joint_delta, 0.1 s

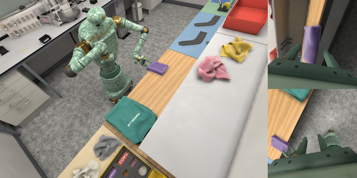R joints 112 58 -79 133 -126 120 79, 417 -221 227, 24 0 -97, -68 -71 -17, 36. L joints 78 34 -119 110 5 -104 62, 559 152 7, 98 0 -18, -18 0 -98, 80. Torso joints 247. Base. Camera 1130 -686 1054, -42 39 -82, 79 59 -12

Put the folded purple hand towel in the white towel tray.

R499500500500500499500500 L505492498475491519503500 B500500500
